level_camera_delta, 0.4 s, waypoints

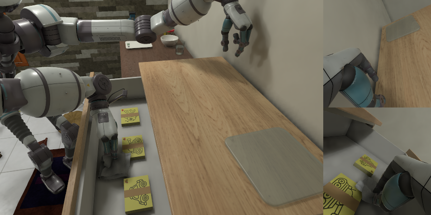R -169 569 446, 6 97 -25, 26 -26 -93, 0, tips 20 48 152, 25 67 154, 9 55 79. L 285 297 757, 1 100 0, -57 0 82, 22, tips 21 -28 153, 22 -88 155, 9 -54 93. Camera 1377, 1 62 79, 100 -1 0

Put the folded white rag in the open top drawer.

R500500500500500500513t501486502i498515502m499499513 Lt500500500i500500500m500500500
